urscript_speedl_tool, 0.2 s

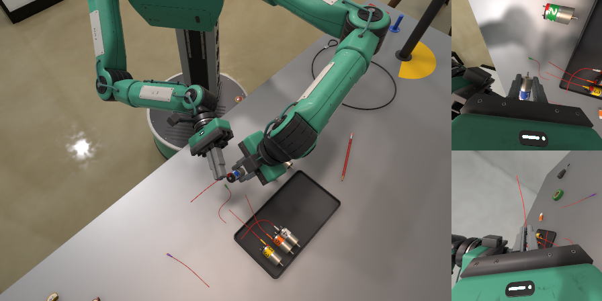R -15 654 318, 26 10 -96, -67 74 -10, 4. L 36 699 345, -47 88 5, 52 32 -79, 24. Camera 814, 0 86 51, 100 0 0

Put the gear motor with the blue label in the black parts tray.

speedl(in_tool([-0.017, 0.008, -0.010, 0.02, 0.01, 0.08]), a=5) # right
rq_move(254) # right
speedl(in_tool([0.000, 0.000, 0.000, 0.00, 0.00, 0.00]), a=5) # left
rq_move(255) # left
